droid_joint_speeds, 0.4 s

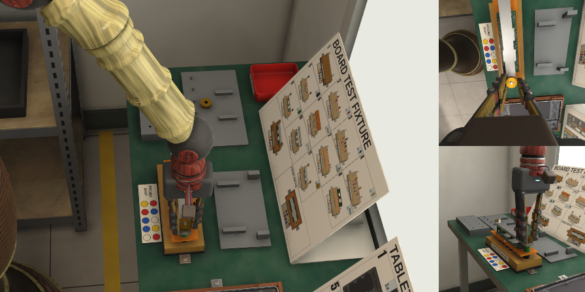R joints 42 21 38 92 0 29 -99, 430 -356 105, 0 0 -100, 84 -55 0, 25. Torso joints 266. Camera -51 -949 1386, 41 44 -80, 79 -61 7

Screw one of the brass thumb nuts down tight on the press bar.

[-0.01, 0.00, 0.00, 0.00, -0.02, 0.01, 2.00, 1.00, 0.000]
